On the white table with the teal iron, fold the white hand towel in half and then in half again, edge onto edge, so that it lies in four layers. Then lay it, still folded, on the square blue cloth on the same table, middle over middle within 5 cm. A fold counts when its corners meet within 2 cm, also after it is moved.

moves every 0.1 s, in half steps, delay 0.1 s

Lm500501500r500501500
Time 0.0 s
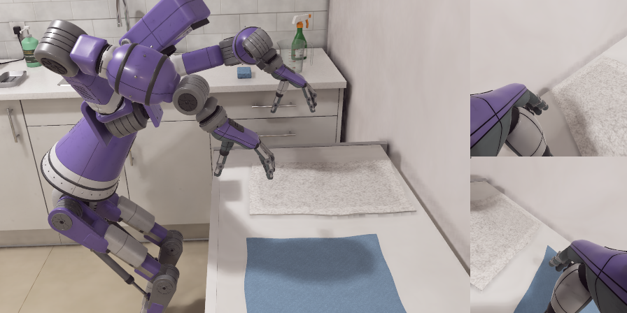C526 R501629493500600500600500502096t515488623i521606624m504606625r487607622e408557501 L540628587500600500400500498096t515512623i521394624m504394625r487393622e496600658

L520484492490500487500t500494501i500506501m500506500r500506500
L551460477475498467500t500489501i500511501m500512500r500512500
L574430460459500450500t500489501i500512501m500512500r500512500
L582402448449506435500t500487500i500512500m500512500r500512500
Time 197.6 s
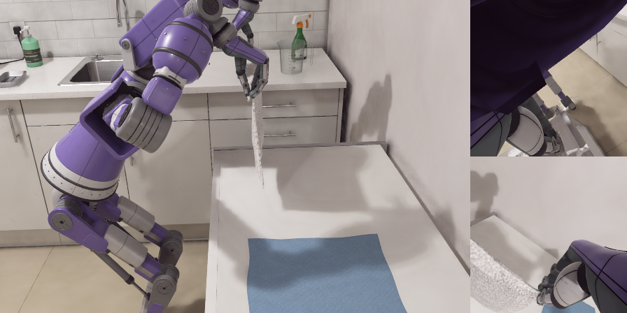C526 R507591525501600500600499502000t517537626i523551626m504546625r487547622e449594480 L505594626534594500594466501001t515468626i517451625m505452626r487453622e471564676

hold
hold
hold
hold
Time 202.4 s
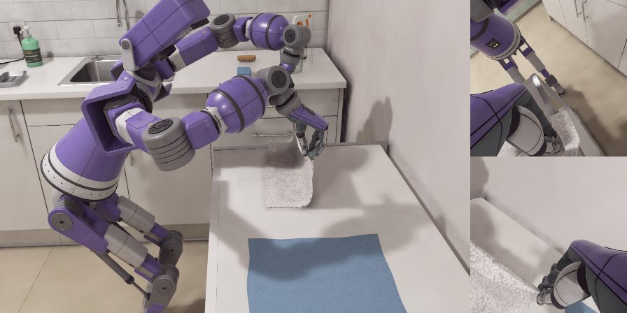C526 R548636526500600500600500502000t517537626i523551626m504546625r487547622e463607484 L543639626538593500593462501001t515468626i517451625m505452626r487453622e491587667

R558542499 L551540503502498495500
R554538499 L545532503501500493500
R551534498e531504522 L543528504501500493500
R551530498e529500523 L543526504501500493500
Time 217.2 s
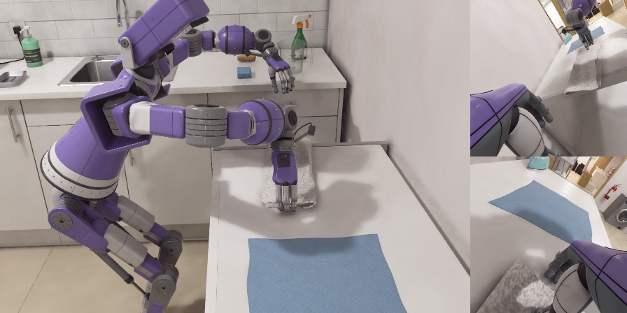C526 R533672528508599506491507401046t515516624i521578625m504577625r487579622e481603500 L539648691513597478453526584045t515483625i521423626m504423625r488423621e452605718

Rm500501500
Rt500502500i500498500m500498500r500497500
Rt500505500i500496500m500496500r500494500
Ri500496500
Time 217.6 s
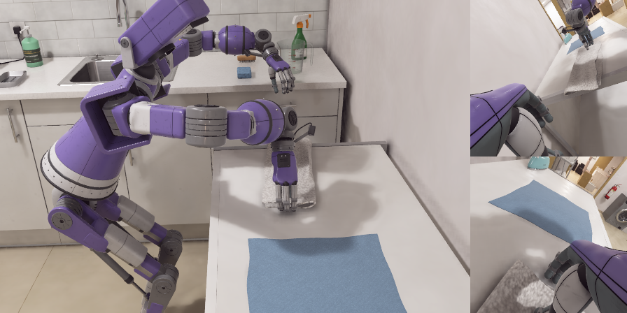C526 R533672528508599507491507401045t515516624i521576625m504576625r487576622e481603500 L539648691513597478453526584045t515483625i521423626m504423625r488423621e452605718

R500506500503500501500i500496500m500496500r500494500
Rt500505500i500496500m500496500r500494500
R501506497503500501500i500496500m500496500r500494500
R499506498503500501500i500496500m500496500r500494500
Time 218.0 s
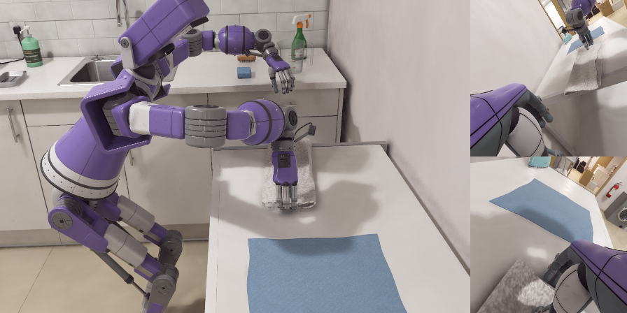C526 R534672528508599508491509401038t514518624i521571625m504571625r487569622e480603499 L539648691513597478453526584045t515483625i521423626m504423625r488423621e452605718

R499506498504500500500t501506500i500496500m500496501r500494500
R499506498504500500500i500496500m500496501r500494500
R498506496504500500500t501506500i500496500m500496501r500494499
R499506498506500500500t500507499i500496500m500496500r500493499
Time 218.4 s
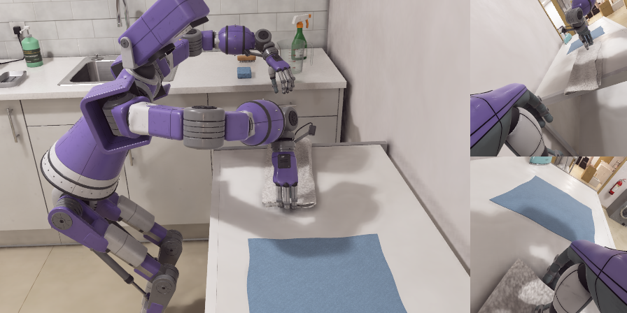C526 R533672528508599512491512401031t515520625i521567625m504566625r487562622e479603498 L539648691513597478453526584045t515483625i521423626m504423625r488423621e452605718

R499506498506500500500t500507499i500496500m500496500r500494499
R499508498508500499500t500508499i500495500m500496500r500495500
Rt500507500i500495500m500496501r500495500
Ri500495500m500496500r500495500
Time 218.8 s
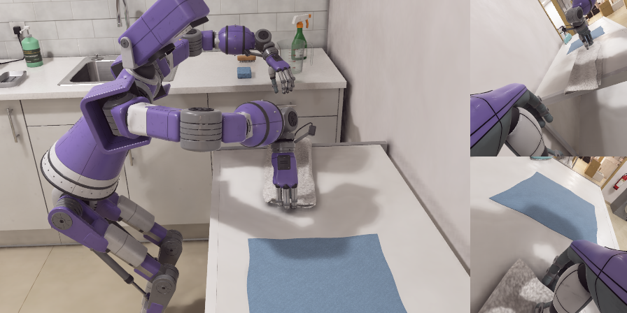C526 R533672528509598516491517402023t515524625i521563626m504561625r487556622e478604496 L539648691513597478453526584045t515483625i521423626m504423625r488423621e452605718

Rt500507500i500494500m500495500r500495500
Rt500509500i500494500m500495500r500495500
Rt500504499i500494499m500495500r500494500
Ri500493499m500495500
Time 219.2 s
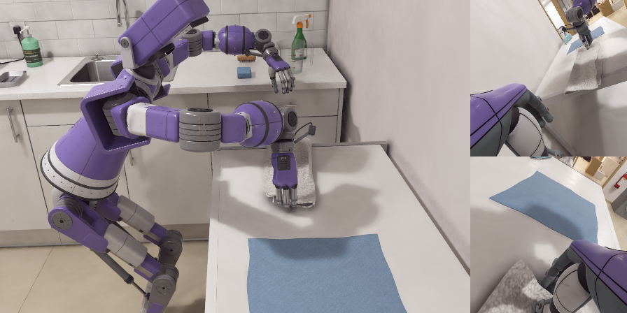C526 R533672528509598516491517402017t516526626i521559626m504557626r487550622e478604496 L539648691513597478453526584045t515483625i521423626m504423625r488423621e452605718

Ri500493500m500494500
R501508502i500494500m500494500
Ri500493499m500494500
Rt499506499i500493498
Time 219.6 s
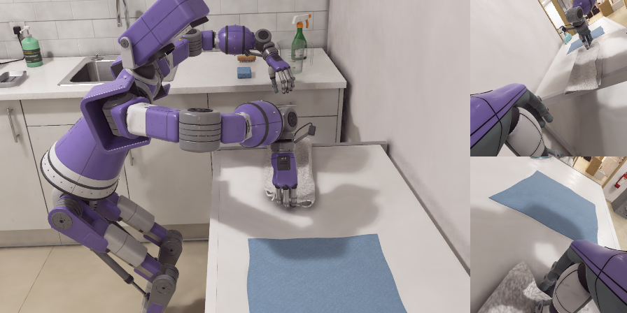C526 R533672528509598516491517402013t516524625i521553626m504551626r487547622e478604496 L539648691513597478453526584045t515483625i521423626m504423625r488423621e452605718

Rt499514497i499492497m500497498
R502498504t500522495i499489496m501496497
R500480506t501526492i499489495m501495496
R501464508t501522493m501496498
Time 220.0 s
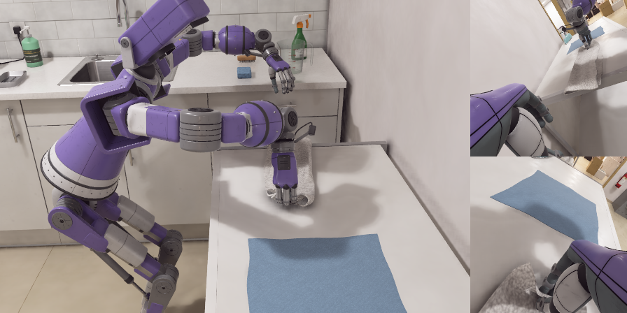C526 R533671529509598517491517402001t517532624i522547625m504548624r487547622e478603496 L539648691513597478453526584045t515483625i521423626m504423625r488423621e452605718

R502452514t500521493i498490495m500495498
R501446519e501472508
R501440523e503466512
R501444523i497488495
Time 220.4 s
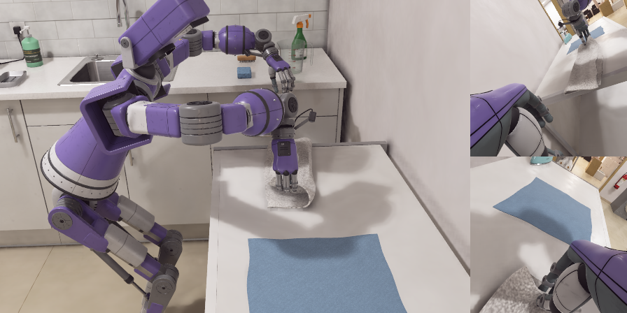C526 R534660532509598517491517402000t517533624i522548625m504548624r487547622e478598498 L539648691513597478453526584045t515483625i521423626m504423625r488423621e452605718

R502452521t500520493
R502470514m501495498
R501484508i501487494m501495498
hold
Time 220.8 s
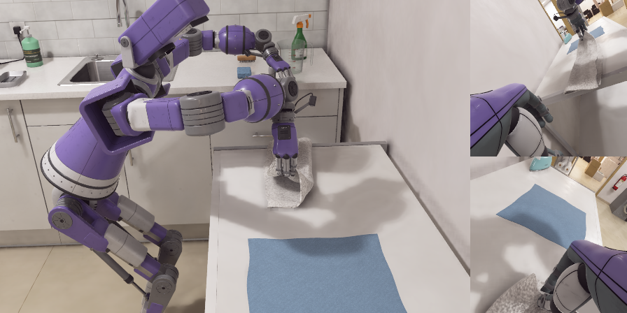C526 R534653535509598516491517402000t515533624i518548625m504547624r487547622e479595500 L539648691513597478453526584045t515483625i521423626m504423625r488423621e452605718

Rt502521493
hold
hold
hold
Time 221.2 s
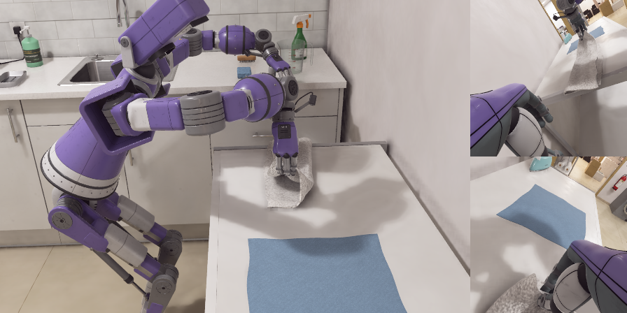C526 R534653535509598517491517402000t516534624i518549625m504548625r487547622e479595500 L539648691513597478453526584045t515483625i521423626m504423625r488423621e452605718

hold
hold
R500506500496500502500 Le498510501
R502514499487500501500e511500515
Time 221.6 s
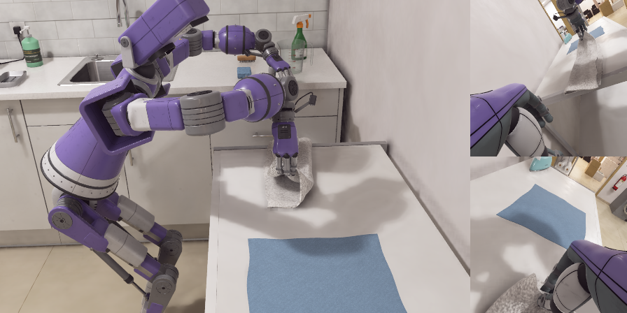C526 R534653535509598516491517402000t516534624i518549625m504548625r487547622e480596501 L539648691513597478453526584045t515483625i521423626m504423625r488423621e452605718

R503524497479500502500e519490529
R504526498472500501500e524486538
R503534497468500502500i501486494
R503534497467500503500
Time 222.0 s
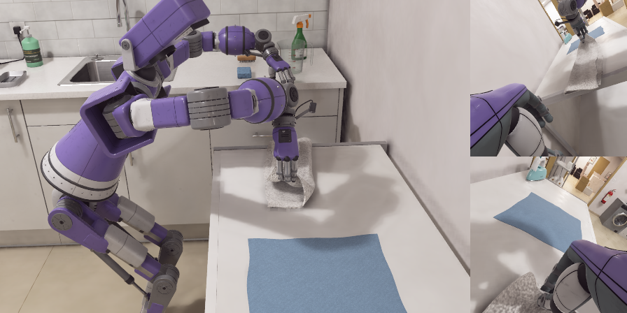C526 R534659534507600498491499400000t516534624i519549625m504548625r487547622e484595507 L539648691513597478453526584045t515483625i521423626m504423625r488423621e452606718

R503532497471500503500m500494497
R501528497479500502500
R500524494489500500500t500520493m500494497
R499526492496500500500i497486494
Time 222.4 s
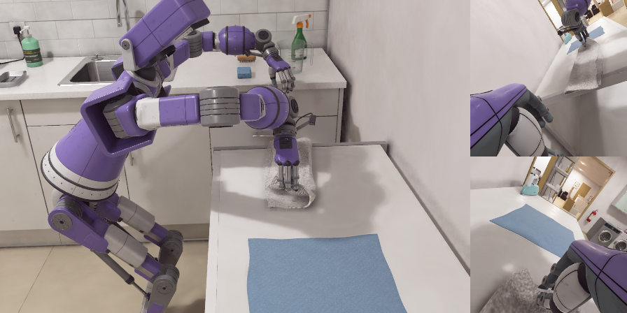C526 R535665532506598483491483402000t517534624i522549625m503546625r487547622e489598513 L539648691513597478453526584045t515483625i521423626m504423625r488423621e452606718

R499528492t500520493
R501526491i497487494r500501500
R501514491502500499500t499510497i496497499m501505501r499509501
R501504491504500500500t498490500i498517502m499524503r498524502
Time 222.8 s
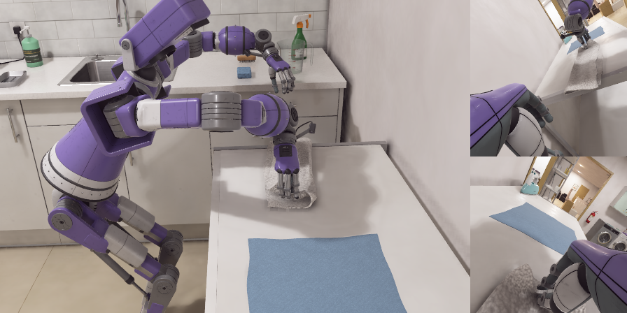C526 R535669531506598482491483402000t515535624i521548625m503547625r487549622e489600512 L539648691513597478453526584045t515483625i521423626m504423625r488423621e452606718

R500500489504500500500t500476500i500533501m499536502r498535501
R500500489504500500500t500472500i499534499m501533499r501524499
R500500489504500500500t500480500i499522498m502519498
R498500490504500500500t500487500i500509499r502507498
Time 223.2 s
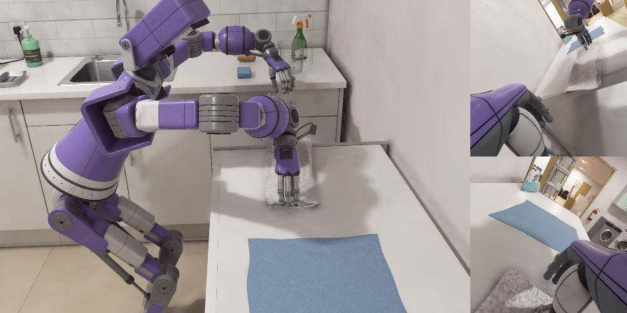C526 R535669529506599486491486401056t515512624i521582625m504583625r487579622e487600509 L539648691513597478453526584045t515483625i521423626m504423625r488423621e452606718

R498500490504500498500t500492500m500501500
R500500489504500498500
R500500489504500500500
R500502489504500500500t500499500
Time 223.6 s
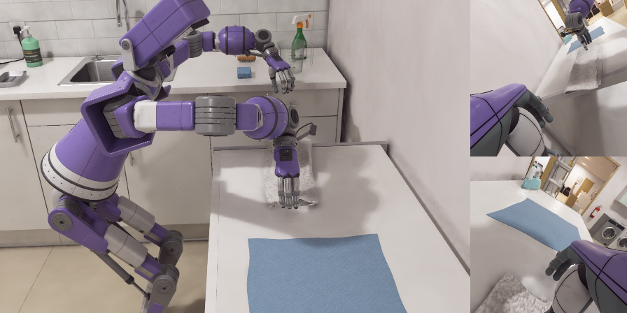C526 R535669526506599489491489401065t515504624i521584625m504584625r487585621e485600507 L539648691513597478453526584045t515483625i521423626m504423625r488423621e452606718

R499502492504500498500t500502500
R499500492504500498500t500503500
R499494492504500500500t500504500
R501492491504500500500t500504500
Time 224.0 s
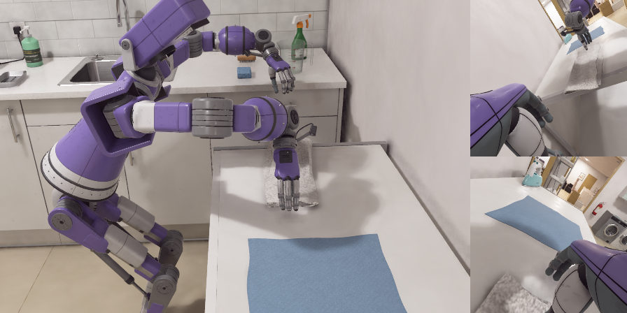C526 R534669525506599492491492401063t515506624i521584625m504584625r487585621e484600504 L539648691513597478453526584045t515483625i521423626m504423625r488423621e452606718

R501490493504500500500e490488491
R500490494504500498500t500502500
R498488496504500498500
R499488498504500500500
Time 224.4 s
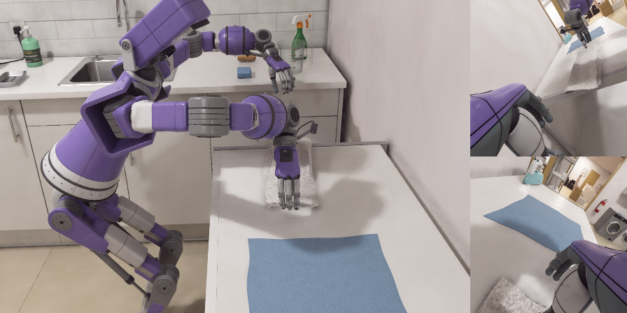C526 R534667524507600495491495401060t515509624i521584625m504584625r487585621e482598502 L539648691513597478453526584045t515483625i521423626m504423625r488423621e452606718

R500480506
R501472513
R501478513
R500490506
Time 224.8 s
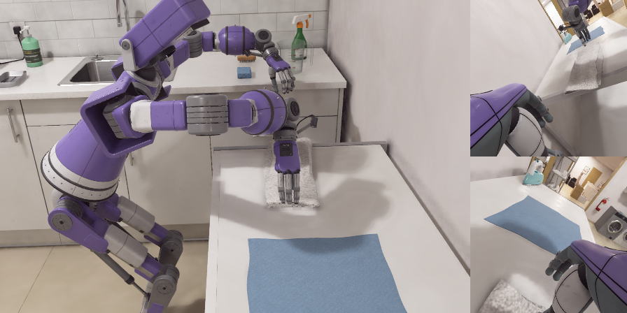C526 R534662526507600496491497400060t515509624i521584625m504584625r487585621e482597503 L539648691513597478453526584045t515483625i521423626m504423625r488423621e452606718

hold
hold
R498510510504498500500t500501500i500499500r500499500
R496522521510494498500
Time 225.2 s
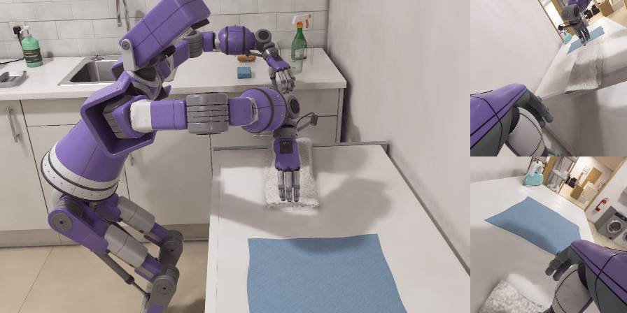C526 R534663526507600497491498400060t515509624i521584625m504584625r487585621e482597503 L539648691513597478453526584045t515483625i521423626m504423625r488423621e452606718

R494530526513492499500
R493528525513492499500
R494526518
R498524510
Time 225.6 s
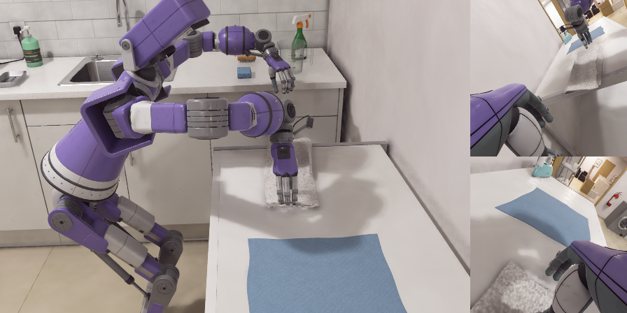C526 R533669531507600505496505400059t515509624i521584625m504584625r487584621e482600502 L539648691513597478453526584045t515483625i521423626m504423625r488423621e452606718

R500522504
R500520500
R500512500
hold
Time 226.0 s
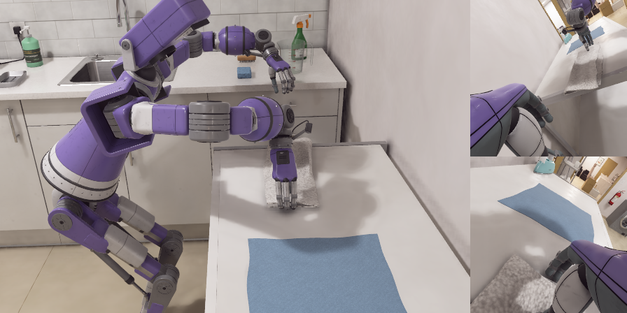C526 R533672532508600505496505400059t515509624i521584625m504584625r487584621e482601502 L539648691513597478453526584045t515483625i521423626m504423625r488423621e452606718

R500506500
hold
hold
hold
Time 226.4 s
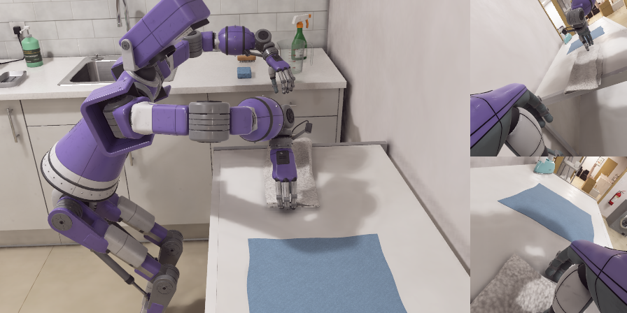C526 R533672532508600505496505400059t515509624i521584625m504584625r487584621e482601502 L539648691513597478453526584045t515483625i521423626m504423625r488423621e452606718

Rt500503501i500498500m501498501r500498500
Rt500506500i500495500m500495500r500495500
R500506500502500499500r500495500
Rt500505500i500495500m500495500r500495500
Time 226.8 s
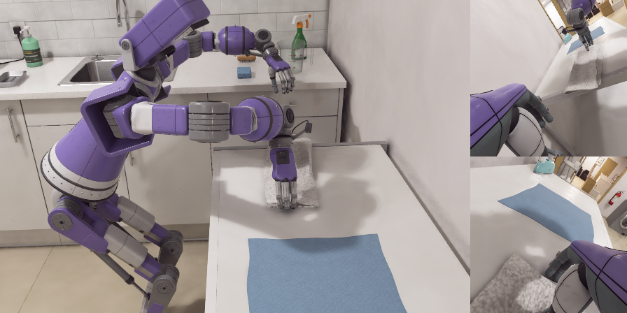C526 R533672532508600506496506400054t515511624i521580625m504581625r487580621e482601502 L539648691513597477453526584045t515483625i521423626m504423625r488423621e452606718

R499506498503500501500t500505500i500495500m500495500r500495500
Ri500495500r500495500
R499506498503500501500t500505500i500495500m500495500r500495500
Ri500495500m500496500r500495500e497496497
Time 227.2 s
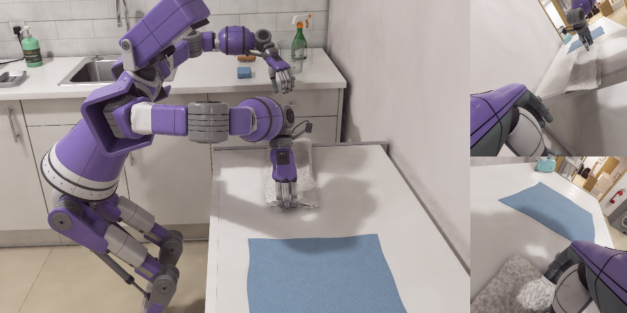C526 R533672532508599507496507400047t515513624i521574625m504577625r487575621e482602502 L539648691513597477453526584045t515483625i521423626m504423625r488423621e452606718

R500506500504500500500t500505500i500495500m500496500r500495500
R500506500t500505500i500495500m500496501r500495500
R499506498504500500500t500505500i500495500m500496501r500495500
R499506498504500500500t500506500i500495500m500496501r500495500
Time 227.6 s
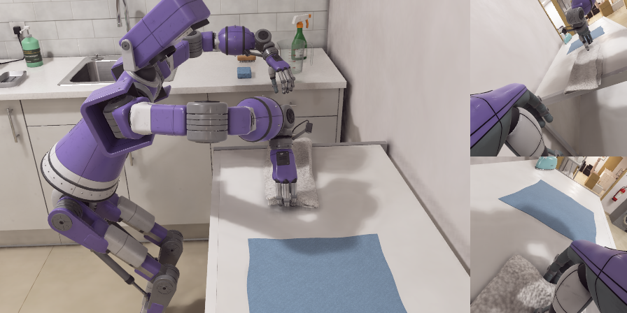C526 R533672532508599509496510401040t515516625i521568626m504573625r487569621e481601501 L539648691513597478453526584045t515483625i521423626m504423625r488423621e452607718

R500506500504500500500t500506500i500494500m500496500r500495500
R500508500506500500500t500506500i500494500m500495500r500495500
R500508500506500500500t500507500i500494500r500495500
R499506498506500500500t500507500i500494500m500496501r500495500
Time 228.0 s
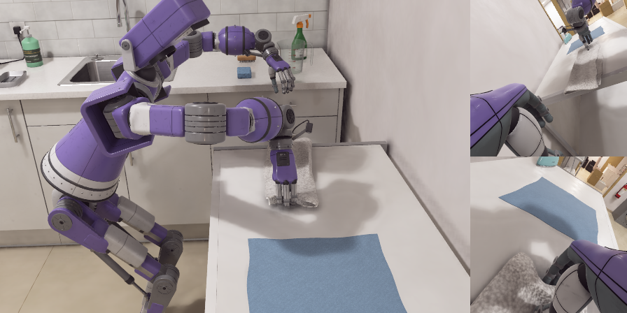C526 R533672532508599513496513401030t515519625i521562626m504567624r487562621e480601499 L539648691513597477453526584045t515483625i521423626m504423625r488423621e452607718

R499506498509500501500t500508500i500494500m500497501r500495500
R500508500t500508500i500494500m500497501r500495500
R500508500504500500500t500509499i500493499m500496500r500495500
R500508500t500510499i500493499m500497501r500495500
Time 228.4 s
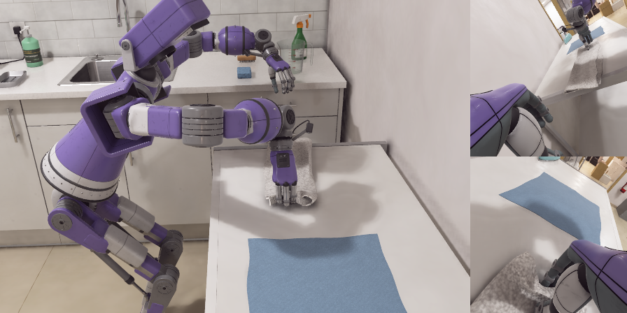C526 R533672532508598517497518402019t515524625i521555626m504563624r487556622e479602498 L539648691513597478453526584045t515483625i521423626m504423625r488423621e452607718

Rt500505499i500493499m500497501r500495500
Ri500494499m500497501r500495500
Ri500494498m500497501r500495500
Rm500496501r500495500
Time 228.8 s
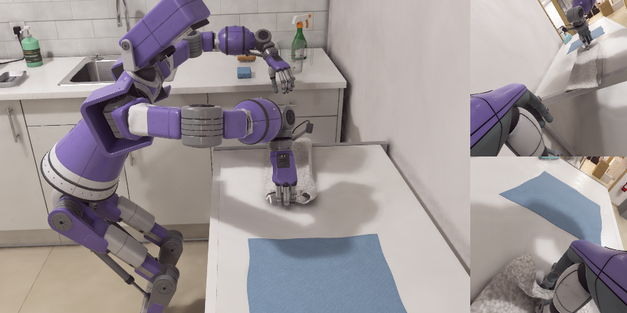C526 R533672532508598518496518402015t515524625i522551626m504558625r487551622e479602498 L539648691513597478453526584045t515483625i521423626m504423625r488423621e452607718

Ri499498499m500496501
Ri499499500m500496501
Rm500496500
Rm500495500
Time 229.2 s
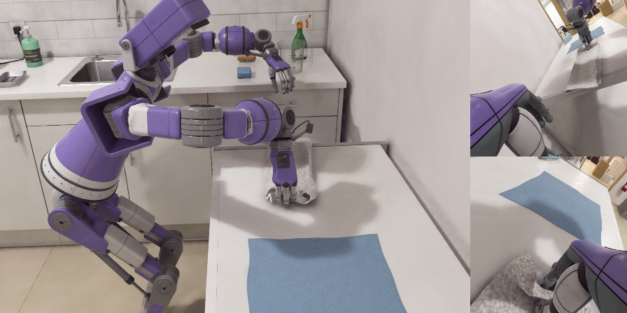C526 R533672532508598518496518402013t515524625i521552626m504552625r487548622e479602498 L539648691513597478453526584045t515483625i521423626m504423625r488423621e452607718

R501500502m500495500
R500484506m500495500
R500466511500500500500t500514497i499493497m500498498
R500454515t501522495i499488496m500497497
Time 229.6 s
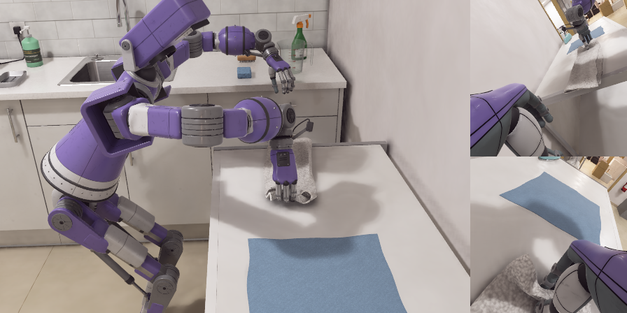C526 R533669533508598518496518402010t515525625i521551626m504549626r487548622e479601498 L539648691513597478453526584045t515483625i521423626m504423625r488423621e452607718

R501448517t502527492i499485494m500495496e502474510
R500442522e504470514
R501442523m501494497e505468517
R501452523t501524492m501494497
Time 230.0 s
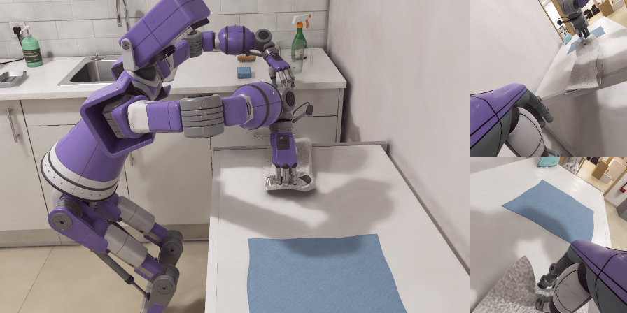C526 R533658537508598518496518402005t517529625i527549625m503550625r487549623e479595500 L539648691513597478453526584045t515483625i521423626m504423625r488423621e452606718

R501464517t500525492
R499482509
hold
Rm501493497
